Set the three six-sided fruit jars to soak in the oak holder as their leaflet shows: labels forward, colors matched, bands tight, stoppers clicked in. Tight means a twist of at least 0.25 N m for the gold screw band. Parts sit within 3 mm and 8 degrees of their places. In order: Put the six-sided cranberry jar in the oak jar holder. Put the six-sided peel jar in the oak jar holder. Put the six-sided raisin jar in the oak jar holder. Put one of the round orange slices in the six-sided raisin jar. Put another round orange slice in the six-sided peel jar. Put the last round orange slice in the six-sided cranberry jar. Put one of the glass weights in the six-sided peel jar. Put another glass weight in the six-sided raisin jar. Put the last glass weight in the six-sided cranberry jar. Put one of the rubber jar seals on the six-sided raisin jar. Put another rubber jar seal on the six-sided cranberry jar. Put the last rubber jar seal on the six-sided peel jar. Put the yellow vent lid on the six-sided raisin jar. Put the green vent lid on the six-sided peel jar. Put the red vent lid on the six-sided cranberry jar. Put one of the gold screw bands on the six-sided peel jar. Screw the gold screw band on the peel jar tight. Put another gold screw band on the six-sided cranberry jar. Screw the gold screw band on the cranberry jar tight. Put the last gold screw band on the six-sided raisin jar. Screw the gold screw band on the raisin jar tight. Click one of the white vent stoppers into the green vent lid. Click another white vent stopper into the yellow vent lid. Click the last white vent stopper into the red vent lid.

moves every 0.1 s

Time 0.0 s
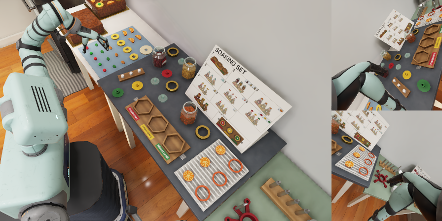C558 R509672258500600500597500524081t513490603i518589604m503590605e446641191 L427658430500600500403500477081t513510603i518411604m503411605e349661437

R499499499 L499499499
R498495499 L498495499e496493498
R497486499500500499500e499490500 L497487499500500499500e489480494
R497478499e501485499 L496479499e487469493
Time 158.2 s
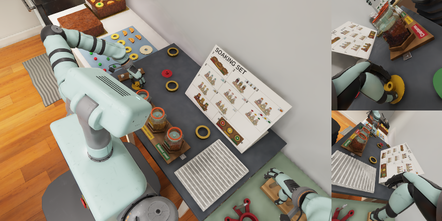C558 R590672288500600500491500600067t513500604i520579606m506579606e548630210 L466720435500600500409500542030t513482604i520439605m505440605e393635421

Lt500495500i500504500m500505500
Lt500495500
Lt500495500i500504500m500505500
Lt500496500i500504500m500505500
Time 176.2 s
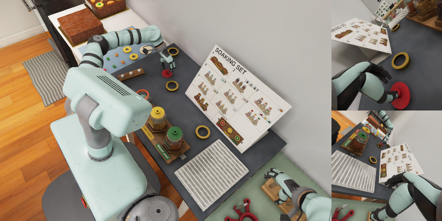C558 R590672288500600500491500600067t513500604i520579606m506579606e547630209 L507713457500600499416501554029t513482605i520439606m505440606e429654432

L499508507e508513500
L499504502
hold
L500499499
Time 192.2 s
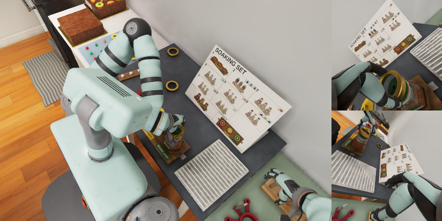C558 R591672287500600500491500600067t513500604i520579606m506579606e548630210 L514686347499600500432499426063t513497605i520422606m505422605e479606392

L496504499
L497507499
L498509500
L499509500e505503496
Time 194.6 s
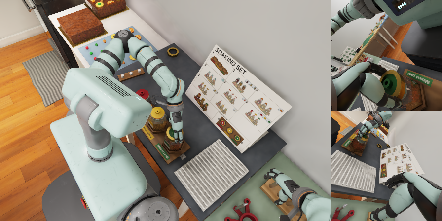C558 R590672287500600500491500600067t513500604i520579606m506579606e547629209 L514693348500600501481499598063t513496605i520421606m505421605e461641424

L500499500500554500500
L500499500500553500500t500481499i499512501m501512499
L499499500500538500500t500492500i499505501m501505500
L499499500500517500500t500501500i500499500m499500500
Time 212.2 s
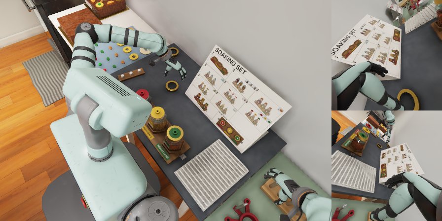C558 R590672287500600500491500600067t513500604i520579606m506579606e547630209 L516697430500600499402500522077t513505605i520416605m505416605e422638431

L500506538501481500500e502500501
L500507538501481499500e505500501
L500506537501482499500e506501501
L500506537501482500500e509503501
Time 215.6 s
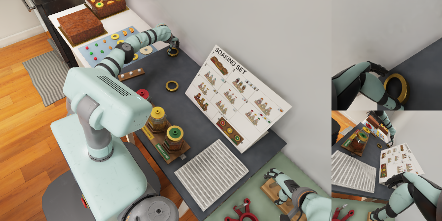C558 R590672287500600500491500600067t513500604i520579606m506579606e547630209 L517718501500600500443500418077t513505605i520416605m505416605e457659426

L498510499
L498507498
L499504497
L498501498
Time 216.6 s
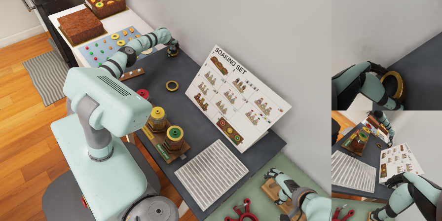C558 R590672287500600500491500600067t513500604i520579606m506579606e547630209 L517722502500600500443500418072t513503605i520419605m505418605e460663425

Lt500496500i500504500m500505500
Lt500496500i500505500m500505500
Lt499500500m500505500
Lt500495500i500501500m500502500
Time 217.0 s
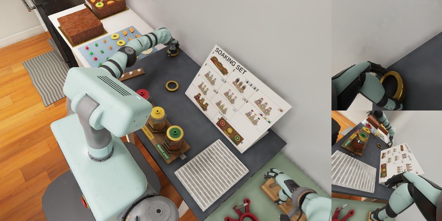C558 R590672288500600500491500600067t513500604i520579606m506579606e547630209 L517722502500600500443500418066t513502604i520423605m505423605e460663425

Lt500485501i500504501m500505500
Lt501475500i499508501m500509500
Lt501475499i499511501m500511499
L498497498i499513500m500513498
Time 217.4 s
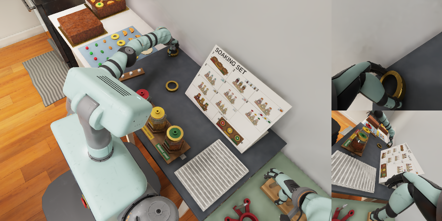C558 R590672287500600500491500600067t513500604i520579606m506579606e547630209 L517722502500600500443500418063t513498605i520422606m505422605e460663425

L498491498
L498484498
L498481498t501476498i499511500m500512499
L498482498
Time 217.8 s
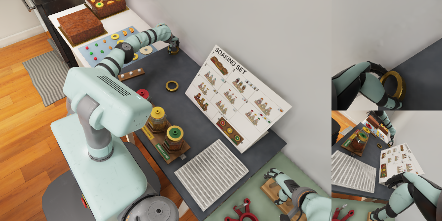C558 R590672288500600500491500600067t513500604i520579606m506579606e547630209 L517716502500600500443500418063t513498605i520423606m505423605e457659426

L498488498
hold
L498498498
hold
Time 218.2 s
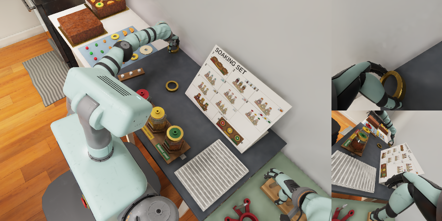C558 R590672288500600500491500600067t513500604i520579606m506579606e547630209 L517714501500600500443500418063t513498605i520423605m505423605e456657427

hold
B499500500
B491500500
B477501500
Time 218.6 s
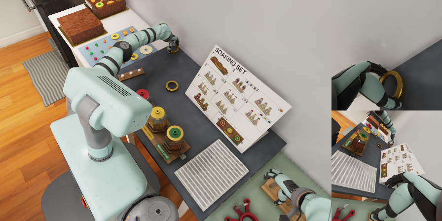C558 R589673287500600499491501600067t513500604i520579606m506579606e546630208 L515715501500600500443500418063t513498605i520423605m505423605e454657426

B462503499
B452503499
B449503499
B453503500
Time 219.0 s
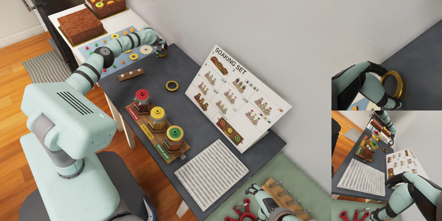C558 R569671273501600500491500600067t513500604i520579606m506579606e529629197 L496713488501600500443501418063t513498605i520423605m505423605e437656416

B464503500
B479501500
hold
hold
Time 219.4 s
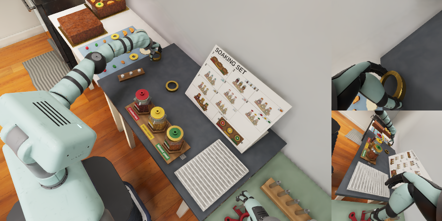C558 R564672270500600500491500600067t513500604i520579606m506579606e521630193 L491714484500600500443500418063t513498605i520423605m505423605e431658410

hold
hold
hold
hold
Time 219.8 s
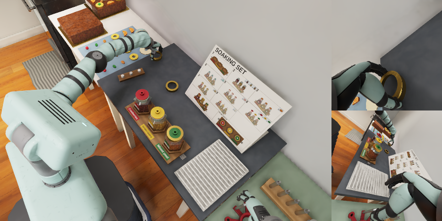C558 R564672270500600500491500600067t513500604i520579606m506579606e521630192 L491714485500600500443500418063t513498605i520423605m505423605e430657410

hold
hold
hold
hold
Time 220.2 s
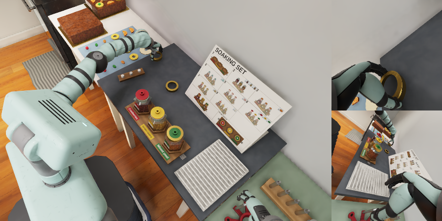C558 R565673271500600500491500600067t513500604i520579606m506579606e521630192 L491714485500600500443500418063t513498605i520423605m505423605e430657410

L497494494500499500500
L496492487500498500500
L495489479500496500500
L495486472500494500500
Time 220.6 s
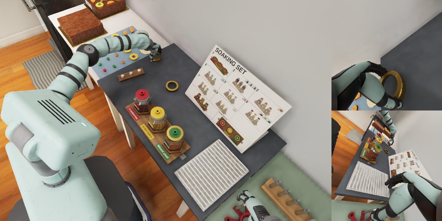C558 R564672270500600500491500600067t513500604i520579606m506579606e521630192 L490711478500600500447500415063t513498605i520423605m505423605e423650413

L493483463500492500500
L492480457500491500500
L491478454499490500500
L491477453499490500500
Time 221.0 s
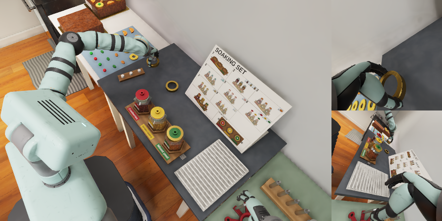C558 R564672270500600500491500600067t513500604i520579606m506579606e521630192 L487703460501600501459501409063t513498605i520423605m505423605e411636413

L492477452499490500500
L492477453499489501500
L492477453499489501500e496480494
L492477453499490501500e500479493
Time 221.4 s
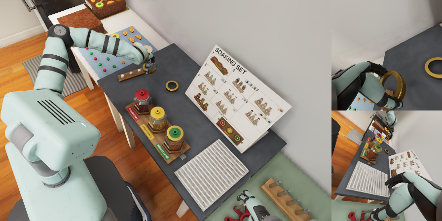C558 R564672270500600500491500600067t513500604i520579606m506579606e521630192 L483694439501600501474501403063t513498605i520423605m505423605e406627411

L492478452499490501500
L492478452499490501500
L492478453499490501500
L492479453499489501500
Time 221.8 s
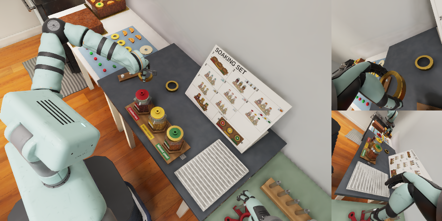C558 R564672270500600500491500600067t513500604i520579606m506579606e521630192 L480685418501600501489501401063t513498605i520423605m505423605e406619408

L493485453499489501500
L493492455499490501500
L494498463499492501500
L495502471500494501500
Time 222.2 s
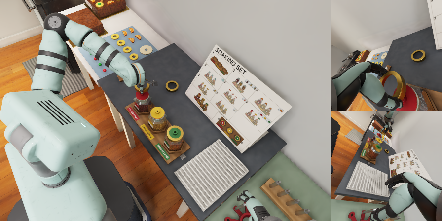C558 R564672270500600500491500600067t513500604i520579606m506579606e521630192 L477683401501600500503500400063t513498605i520423605m505423605e412611403

L496506482500496501500
L497507492499498501500
L498504497
hold
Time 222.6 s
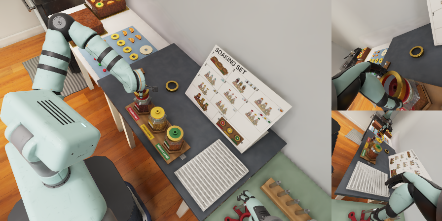C558 R564672270500600500491500600067t513500604i520579606m506579606e521630192 L477686397500600500506500400063t513498605i520423605m505423605e417609402

hold
hold
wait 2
L499499502
hold
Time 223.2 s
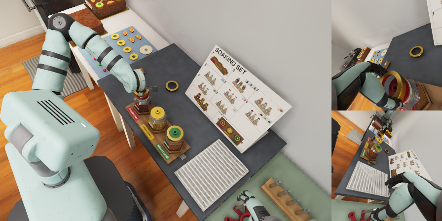C558 R564672270500600500491500600067t513500604i520579606m506579606e521630192 L477686397500600500505500400063t513498605i520423605m505423605e417610402

hold
hold
L500501498
L501505497
L500507498
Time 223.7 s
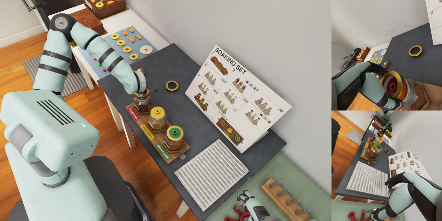C558 R564672270500600500491500600067t513500604i520579606m506579606e521630192 L477688397500600500505500400063t513498605i520423605m505423605e418610402

L499509500
L499509500
L499508500
L498506500
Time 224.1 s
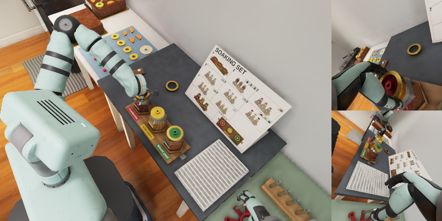C558 R564672270500600500491500600067t513500604i520579606m506579606e521630192 L477692397500600500506500400063t513498605i520423605m505422605e420612402

L498505500
hold
Lt501477499i498513501
hold
hold
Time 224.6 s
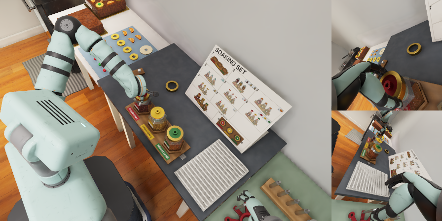C558 R564672270500600500491500600067t513500604i520579606m506579606e521630192 L477693397500600500505500400063t513498605i520422606m505422605e421613403

L499500499500522500500
L499500499500545500500
L498500500500553500500
L498500501499554500500e444522511
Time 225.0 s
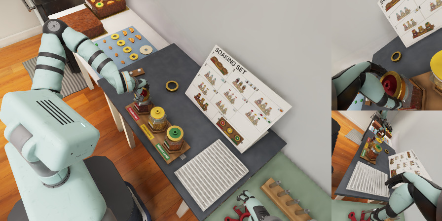C558 R564672270500600500491500600067t513500604i520579606m506579606e521630192 L477693397499600500445500416063t513498605i519423606m505422605e406620409

L498500500499554500500
L499500500500554499500
L499501500499551499500
L498501500499547500500
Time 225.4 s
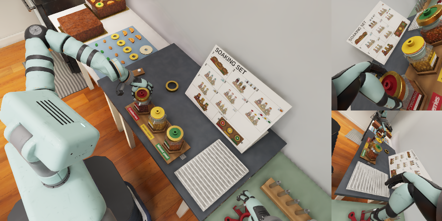C558 R564672270500600500491500600067t513500604i520579606m506579606e521630193 L477693397499600500402499479063t513498605i519423606m505423605e387626409

L499500501500545500500
L499500501500545500500
L499501501499546500500
L500501501499549500500
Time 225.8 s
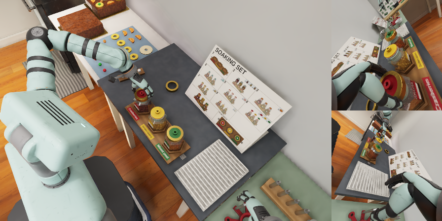C558 R564672270500600500491500600067t513500604i520579606m506579606e521630193 L477693397499600501411499546063t514498605i519423606m505423605e387629410

L500500500499553500500t499476498i499512500m501512499
L500500500499554500500
L500500500499548500500t499484500i500508500m501508500
L500500500500527500500t500496500i500502500m500502500
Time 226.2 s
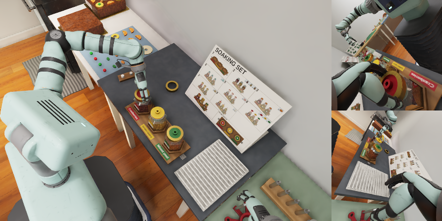C558 R564672271500600500491500600067t513500604i520579606m506579606e521630193 L477693397500600500464500593063t514498605i520423606m505423605e400634413

L500500499500509500500t500501500i500499500m499499500
Lt500501500i499499500m499499500
Lt499501501i499498501m500498500
Lt499501501i500497501m500497500
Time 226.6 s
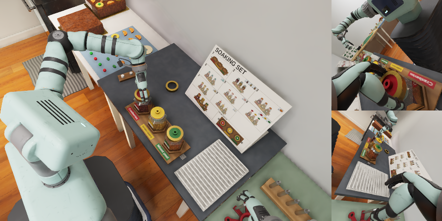C558 R564672270500600500491500600067t513500604i520579606m506579606e521630192 L477694397500600500467500594068t515502605i519420606m505421605e402635413

Lt499503500i500497500m500496500
Li500499500
L499498500500493500500i500501500
L498498500501473500500i500499500m500498500
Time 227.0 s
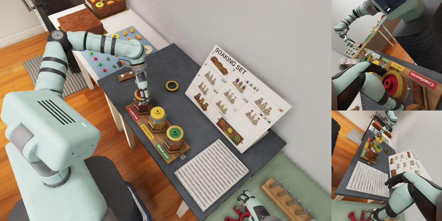C558 R565672270500600500491500600067t513500604i520579606m506579606e521630192 L478694397500600500458500591073t514504605i519419606m505418605e401635413

L498499500501454500500t499501500e468488494
L498499500500447499500i500498499
L498498500500447499500t499501500m501499500
L498498499500451499500
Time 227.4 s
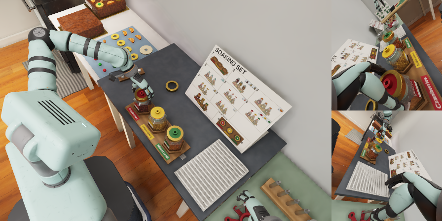C558 R564672270500600500491500600067t513500604i520579606m506579606e521630192 L477694397499600501406499535076t513505605i519417606m505416605e387630410

L499498498500454499500
L500498498500455499500
L500498499500455499500
L500498500501453499500
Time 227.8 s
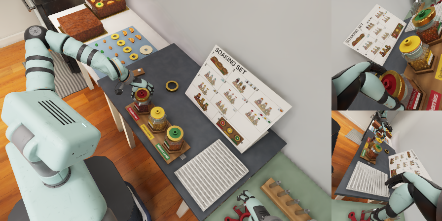C558 R564672270500600500491500600067t513500604i520579606m506579606e521630193 L477694397499600499405499468077t513505605i519417605m506416605e386627409

L500497500501450499500i501499500
L500497500501447499500e546485500
L500498500501446500500
L500498499502446500500
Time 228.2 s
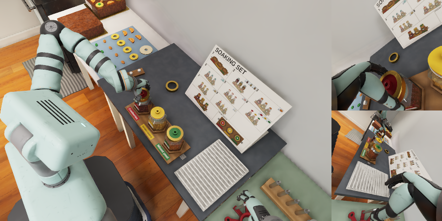C558 R564672270500600500491500600067t513500604i520579606m506579606e521630193 L477694397500600498457499410077t513505605i520416605m506416605e402621409

L500499499502446501500
L500498500502456501500
L499497500502478500500
L498498500501494500500
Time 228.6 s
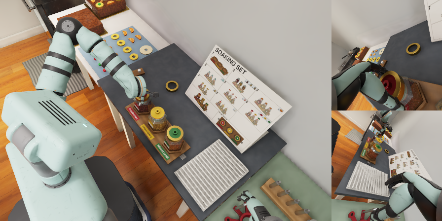C558 R565673270500600500491500600067t513500604i520579606m506579606e521630192 L478694397501600500506500400077t513505605i520416605m506416605e420615404

hold
Lt500496500i500505500m500505500
hold
Li500505500m500505500
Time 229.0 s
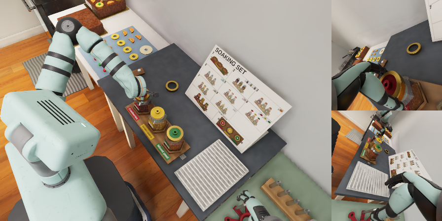C558 R564672270500600500491500600067t513500604i520579606m506579606e521630192 L477694397500600500506500400069t513502605i520420605m506420605e421614404

Lt500497500i500505500m500505500
Lt500497500i500505500m499500500
Lt500497500i499500500m500499500
Lt500501500i499501500m500501500
Lt500493501i499505501m500505500
Lt500483501i499510501m500510500
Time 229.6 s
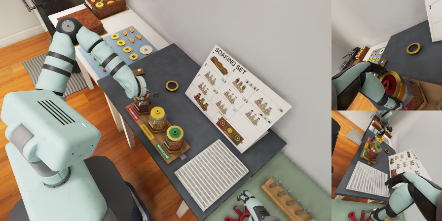C558 R564672270500600500491500600067t513500604i520579606m506579606e521630192 L477694397500600500506500400065t513499605i520422605m505421605e421614404

Lt501476499i499514500m500513499
L498498500500510500500
L498499500500531500500
L498499500499547500500e453521517
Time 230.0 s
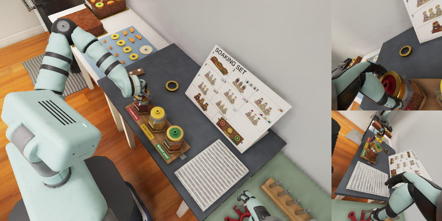C558 R565672270500600500491500600067t513500604i520579606m506579606e521630192 L477694397500600500475500403063t513498605i520423605m505422605e415617406

L498499500499553500500t500478499
L498499500500554500500
L498499500500554499500
L498499500499553500500
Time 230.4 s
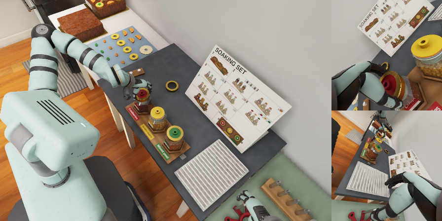C558 R564672270500600500491500600067t513500604i520579606m506579606e521630192 L477694397499600500412499452063t514498605i520423605m505422605e392626410

L498499501499549500500
L499499501499546499500
L499499501499545499500
L499499501499544500500
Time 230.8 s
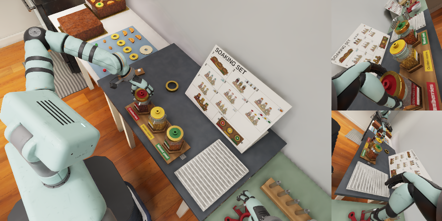C558 R564672270500600500491500600067t513500604i520579606m506579606e521630192 L477694397499600501402499520063t514498605i520423605m505422605e385629409

L500499501499547500500
L501499501499551500500
L501499500499553500500
L501499499499554500500
